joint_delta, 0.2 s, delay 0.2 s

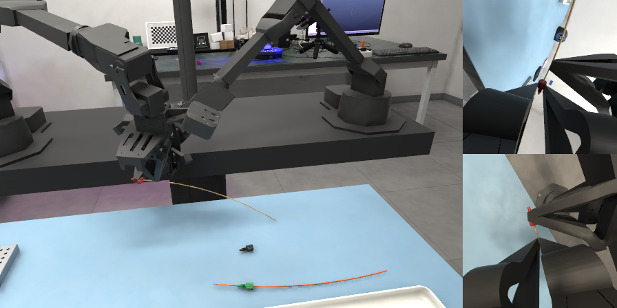R joints 49 38 66 10 83 -27, 360 -71 85, -21 2 -98, -94 28 20, 1. L joints 77 47 84 -110 49 53, 339 -106 78, 84 -49 -24, 29 3 96, 9. Camera 868 -2 365, -89 11 -44, 14 99 -3

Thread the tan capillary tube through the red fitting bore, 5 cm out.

R500500500500508490499 L500500500500500500495
